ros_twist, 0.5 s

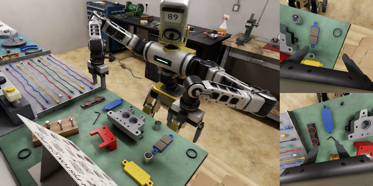R 416 -172 170, 0 0 -100, 1 100 0, 56. L 380 310 155, 0 0 -100, 0 100 0, 110. Base. Camera 884 500 664, -64 -53 -56, -67 74 6

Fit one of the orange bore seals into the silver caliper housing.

right_twist: {linear: {x: 0.056, y: -0.145, z: -0.176}, angular: {x: 0.00, y: 0.00, z: 0.00}}
right_gripper: {position: 0.056}
left_twist: {linear: {x: 0.000, y: 0.000, z: 0.000}, angular: {x: 0.00, y: 0.00, z: 0.00}}
left_gripper: {position: 0.110}
cmd_vel: {linear: {x: 0.000, y: 0.000}, angular: {z: 0.000}}
